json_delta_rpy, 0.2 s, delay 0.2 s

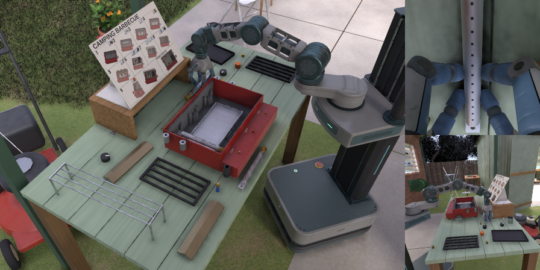R 554 -473 17, 0 0 -100, -6 -100 0, 32, tips 0 -25 156, 25 0 157, 0 25 157, -25 0 157. Base. Camera 951 957 1167, -19 -67 -72, -96 28 -1

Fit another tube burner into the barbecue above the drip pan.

{"arm": {"position": {"x": -0.2, "y": 0.3, "z": 20.2}, "rotation": {"roll": 0.0, "pitch": 0.0, "yaw": 0.2}, "grip": 0.09}}
